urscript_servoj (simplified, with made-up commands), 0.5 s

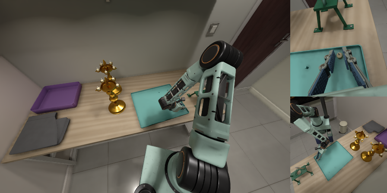R joints 9 56 27 128 -116 69 -11, 493 -60 816, 48 -58 -66, -77 -63 -1, 25. Torso joints 374. Base. Camera -6 151 1504, 61 13 -78, 21 -98 0
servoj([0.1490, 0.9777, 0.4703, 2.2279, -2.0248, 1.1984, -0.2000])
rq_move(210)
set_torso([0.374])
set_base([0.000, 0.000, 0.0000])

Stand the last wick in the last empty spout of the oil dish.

servoj([0.1650, 0.9505, 0.4952, 2.2401, -2.0042, 1.1999, -0.2251])
rq_move(227)
